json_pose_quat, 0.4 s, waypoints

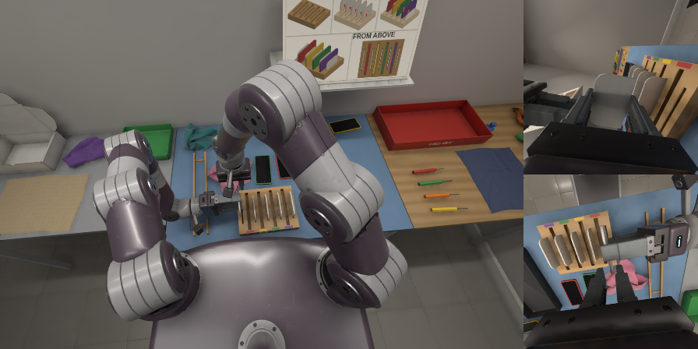R 356 62 1001, 1 1 -100, -7 100 1, 21. L 323 62 941, 8 -100 -1, 1 1 -100, 59. Base. Head -3 60. Camera 9 -2 1673, 49 -3 -87, -5 -100 0
{"right": {"position": [0.356, 0.062, 1.001], "rotation": [0.004, -0.034, 0.999, 0.003], "gripper": 0.021}, "left": {"position": [0.323, 0.062, 0.941], "rotation": [0.030, -0.026, 0.710, -0.703], "gripper": 0.059}, "base": [0.000, 0.000, 0.000], "head": [-0.051, 1.051]}

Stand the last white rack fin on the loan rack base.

{"right": {"position": [0.356, 0.061, 0.985], "gripper": 0.020}, "left": {"position": [0.323, 0.063, 0.941], "gripper": 0.048}, "head": [-0.053, 1.048]}
